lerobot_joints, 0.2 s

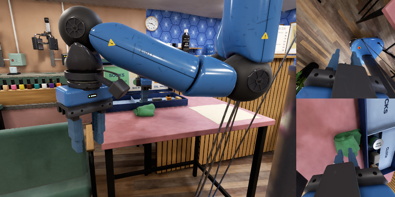R joints -16 6 98 -11 -98 -28, 488 -145 92, 14 -16 -98, 64 -73 21, 19. L joints 32 -10 122 3 -109 -45, 336 364 132, 8 -1 -100, -24 -97 0, 38. Torso joints 767. Base. Camera 67 591 309, 46 -85 -25, -88 -48 0
{"right_j1.pos": -15.8, "right_j2.pos": 5.8, "right_j3.pos": 97.5, "right_j4.pos": -11.1, "right_j5.pos": -97.8, "right_j6.pos": -27.5, "right_grip.pos": 21, "left_j1.pos": 32.4, "left_j2.pos": -9.6, "left_j3.pos": 122.2, "left_j4.pos": 3.2, "left_j5.pos": -109.3, "left_j6.pos": -45.4, "left_grip.pos": 41, "t1.pos": 766.7, "forward.pos": 0.0, "left.pos": 0.0, "turn_left.pos": 0.0}

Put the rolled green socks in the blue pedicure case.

{"right_j1.pos": -16.1, "right_j2.pos": 5.6, "right_j3.pos": 94.5, "right_j4.pos": -11.0, "right_j5.pos": -95.6, "right_j6.pos": -25.2, "right_grip.pos": 63, "left_j1.pos": 32.3, "left_j2.pos": -9.6, "left_j3.pos": 122.1, "left_j4.pos": 3.2, "left_j5.pos": -109.3, "left_j6.pos": -45.3, "left_grip.pos": 41, "t1.pos": 766.7, "forward.pos": -0.1, "left.pos": 0.1, "turn_left.pos": 0.0}
